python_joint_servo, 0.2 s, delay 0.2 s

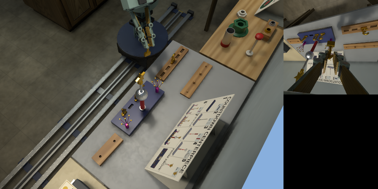R joints 57 28 125 -63 -20 30, 540 -608 274, 55 -31 -77, 38 92 -10, 18. Torso joints 156. Base. Camera 980 -1179 1077, -32 36 -87, 79 61 -4
arm.servo_j([1.001, 0.491, 2.184, -1.098, -0.342, 0.532])
arm.gripper.move(0.018)
torso.move(0.156)
base.move(0.000, 0.000, 0.000)

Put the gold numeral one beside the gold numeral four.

arm.servo_j([1.111, 0.577, 2.023, -1.402, -0.396, 0.693])
arm.gripper.move(0.015)
